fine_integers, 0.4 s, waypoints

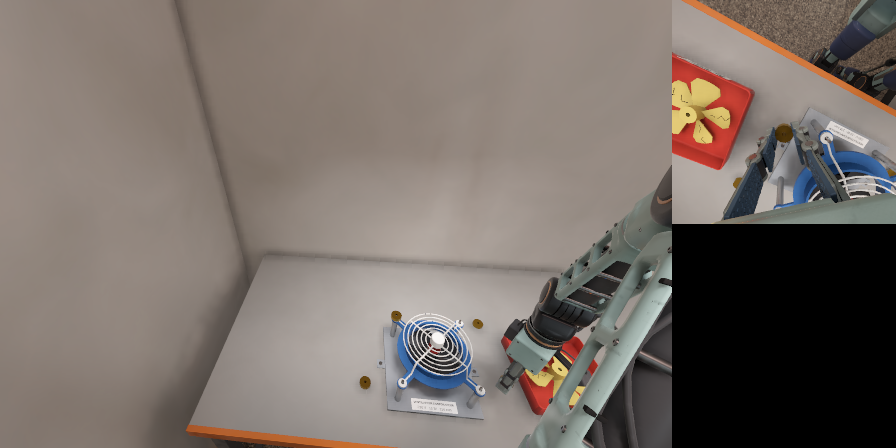R 357 -222 906, 0 0 -100, -68 73 0, 27. Base. Camera 7 144 1574, 81 9 -59, 11 -99 0
35651,-22194,90621,11440,-29244,30,2695,0,0,0

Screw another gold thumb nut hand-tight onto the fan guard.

34529,-19040,95907,22522,-21848,-39,1925,-17,6,0
